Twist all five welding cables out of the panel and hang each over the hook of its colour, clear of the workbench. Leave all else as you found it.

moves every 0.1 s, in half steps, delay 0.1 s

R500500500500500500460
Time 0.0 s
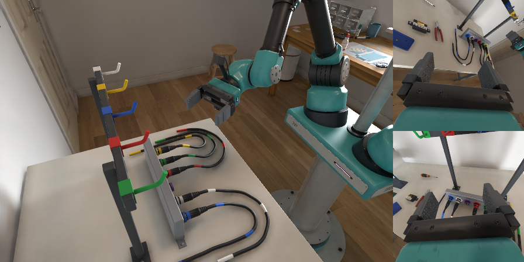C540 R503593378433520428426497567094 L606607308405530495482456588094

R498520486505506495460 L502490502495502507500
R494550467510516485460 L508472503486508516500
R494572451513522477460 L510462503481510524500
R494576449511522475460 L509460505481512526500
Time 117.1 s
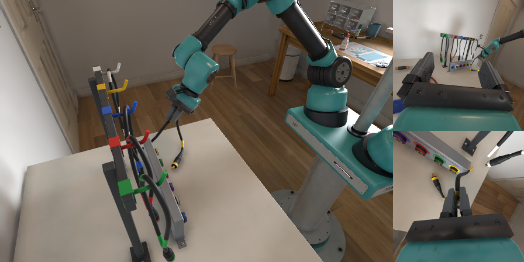C540 R477621406444579475420458543009 L612582311405472515515500599094

R486430462507476527500
R488424466507478527500
R489420472507478529500
R490418481509480529500
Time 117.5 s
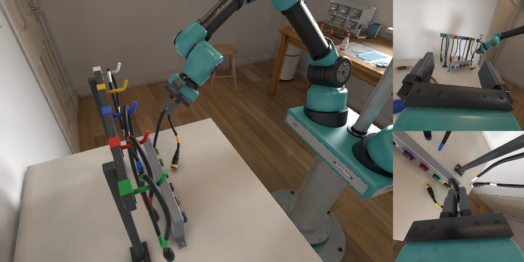C540 R474605398434568468425440526009 L612582311405472515515500599094

R490416487509482529500
R489412491509482529500
R487410494510482531500
R478408495510484531500
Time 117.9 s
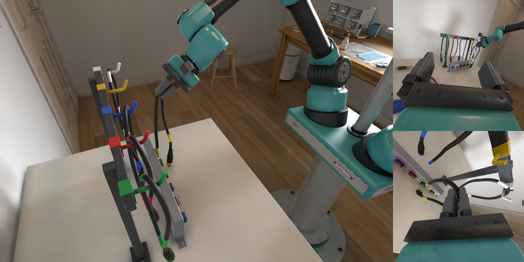C540 R472587394426555462437423511009 L612582311405472515515500599094

R473414491511486529500
R466426480509490525500
R463440469508492521500
R458452465508494517500
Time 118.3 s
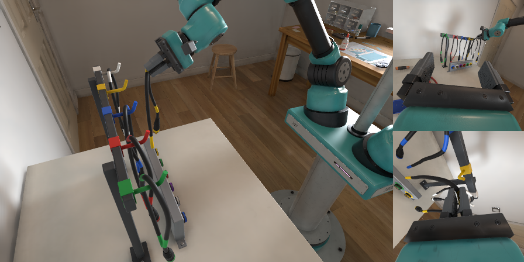C540 R466569392420542458455411499009 L612582311405472515515500599094

R456460464506496517500
R458482461503498512500
R463508459503498508500
R465530459
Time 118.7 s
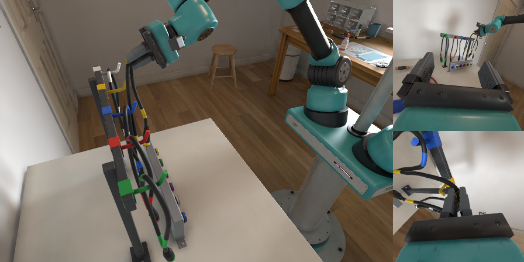C540 R456561383417534457465406493009 L612582311405472515515500599094

R471538460
R478538467498500502500
R485534476
R492536487
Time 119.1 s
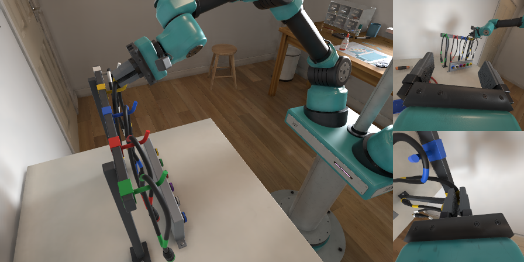C540 R451568376416533456467406493009 L612582311405472515515500599094

R497538494500498500500
R500534500
R500532500500498498530
R502520498
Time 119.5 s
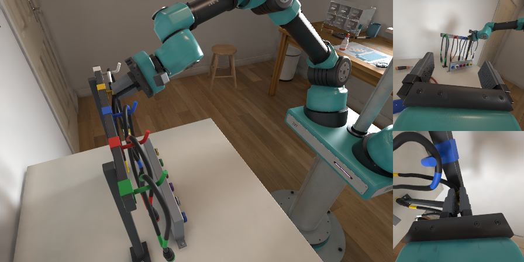C540 R449576374417532455467406493009 L612582311405472515515500599094

R500508500
hold
hold
hold
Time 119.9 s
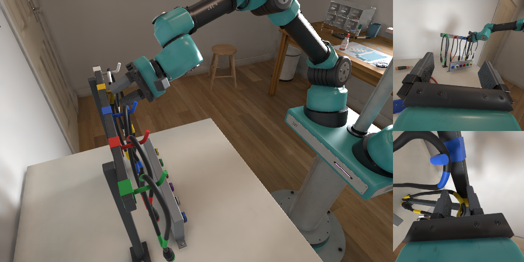C540 R449578374417533455467406492039 L612582311405472515515500599094

hold
hold
R529510514502500498487
R557518525505500495500
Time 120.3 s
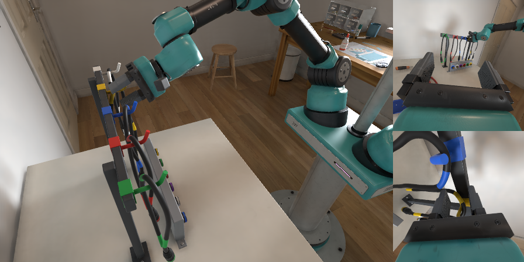C540 R449578374417533455467406492039 L612582311405472515515500599094

R569516529505500495500
R569522531505498493540
R575526533505498491540
R580530536505498491538
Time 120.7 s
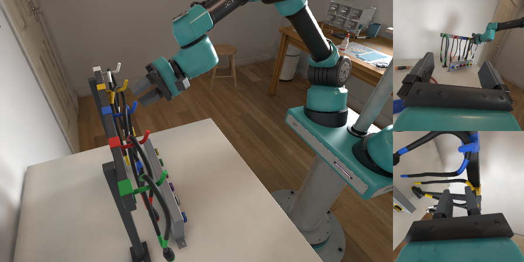C540 R465583381419539455462408489037 L612582311405472515515500599094

R586534535505498489500
R590538539508500487500
R590538539510500487500
R582536536507498489500
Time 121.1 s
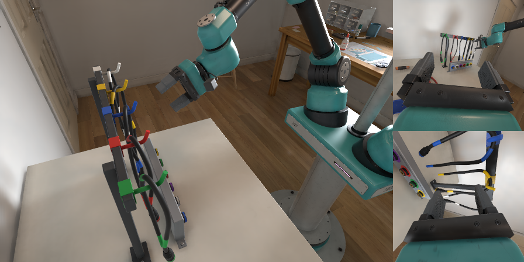C540 R481589388423546456456412485068 L612582311405472515516500599094

R552524522505498493500
R519510508502500496500
hold
hold
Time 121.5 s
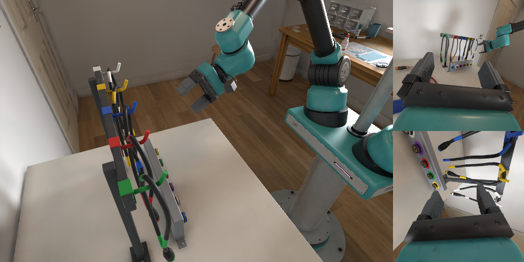C540 R492594393426552457452415481070 L612582311405472515515500599094

hold
hold
hold
hold
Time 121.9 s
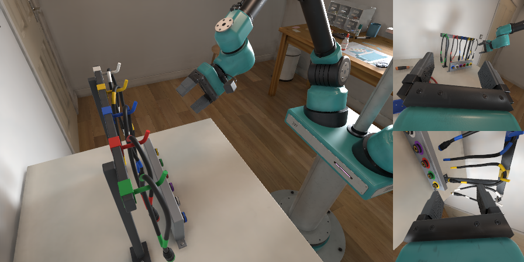C540 R492594393426552457451415481070 L612582311405472515515500599094

hold
hold
hold
hold
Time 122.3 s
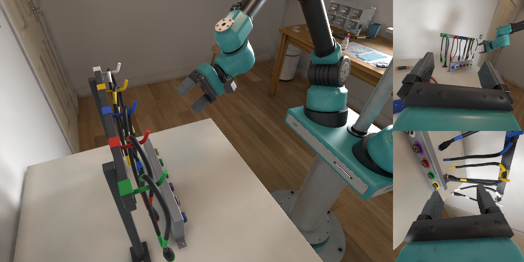C540 R492594393426552457451415481070 L612582311405472515515500599094

hold
hold
hold
hold
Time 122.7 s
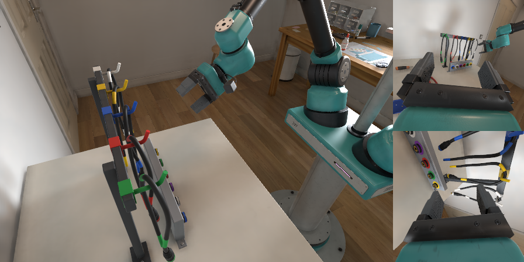C540 R492594393426552457451415481070 L612582311405472515515500599094

hold
hold
hold
hold
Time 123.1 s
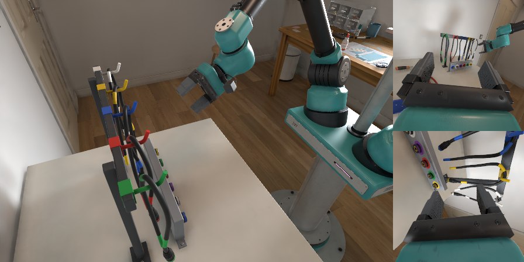C540 R492594393426552457451415481070 L612582311405472515515500599094

hold
hold
hold
hold
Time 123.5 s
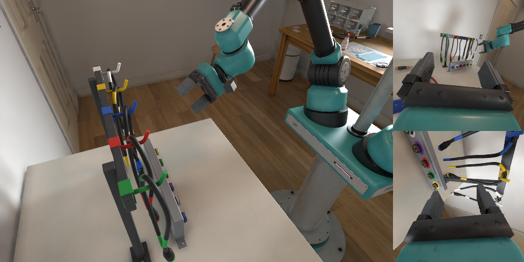C540 R492594393426552457451415481070 L612582311405472515515500599094

hold
hold
hold
hold
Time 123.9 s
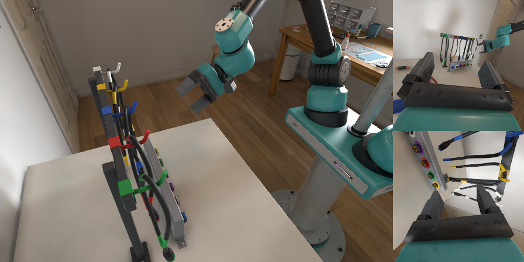C540 R492594393426552457451415481070 L612582311405472515515500599094

hold
hold
hold
hold
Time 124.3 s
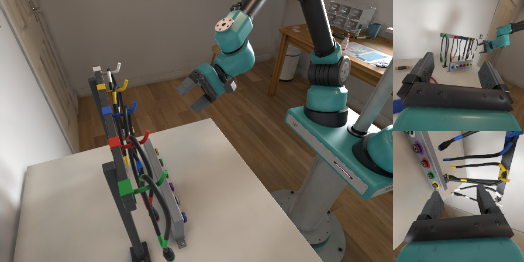C540 R492594393426552457451415481070 L612582311405472515515500599094

hold
hold
hold
hold
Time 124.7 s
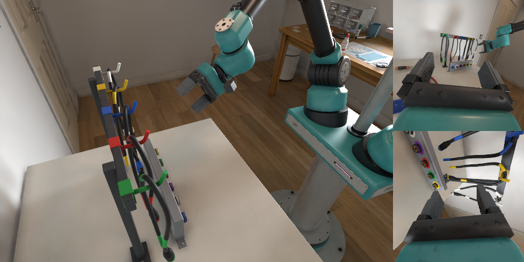C540 R492594393426552457451415481070 L612582311405472515515500599094

hold
hold
hold
hold
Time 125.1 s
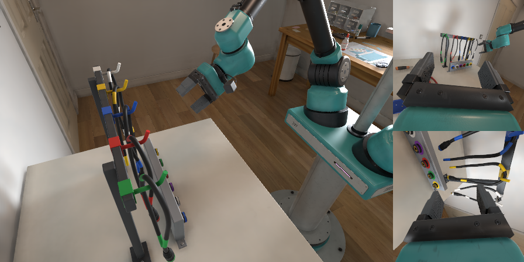C540 R492594393426552457451415481070 L612582311405472515515500599094

hold
hold
hold
hold
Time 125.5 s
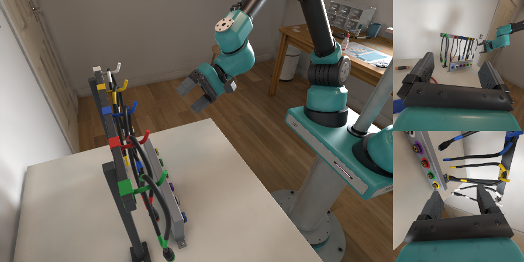C540 R492594393426552457451415481070 L612582311405472515515500599094

done
